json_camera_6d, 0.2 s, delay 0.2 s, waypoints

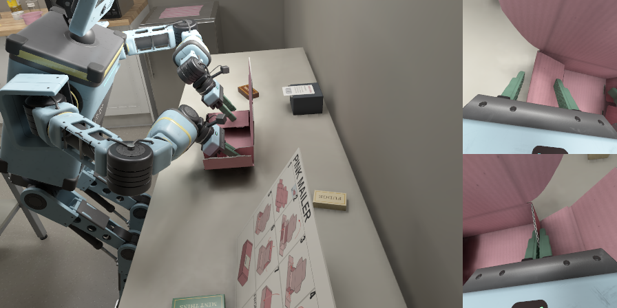R 22 8 1146, 78 51 38, 2 58 -82, 2. L 3 -145 1299, 65 62 43, 1 57 -82, 60. Base. Camera 1537, -9 -82 -57
{"right": {"position": [0.022, 0.008, 1.146], "rotation": [0.632, -0.640, -0.438, 0.018, 0.577, -0.817], "gripper": 0.002}, "left": {"position": [0.003, -0.145, 1.299], "rotation": [0.758, -0.540, -0.364, 0.008, 0.567, -0.824], "gripper": 0.060}, "base": [0.000, 0.000, 0.000]}

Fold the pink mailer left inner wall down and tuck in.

{"right": {"position": [0.024, 0.020, 1.153], "rotation": [0.643, -0.629, -0.438, 0.012, 0.579, -0.815], "gripper": 0.003}, "left": {"position": [0.006, -0.129, 1.312], "rotation": [0.769, -0.531, -0.356, 0.013, 0.569, -0.822], "gripper": 0.052}, "base": [0.000, 0.000, 0.000]}
